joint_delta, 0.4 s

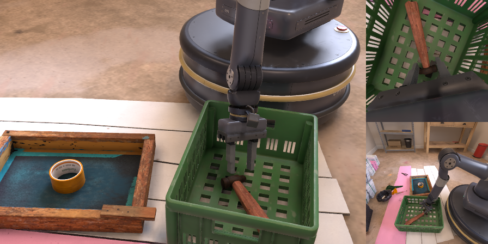R joints -34 81 86 -30 -10 -7, 446 281 111, 25 27 -93, 93 -35 15, 45. Torso joints 10. Camera 1054 729 769, -55 -60 -58, -74 68 0

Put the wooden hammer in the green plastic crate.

R499354599217539786539
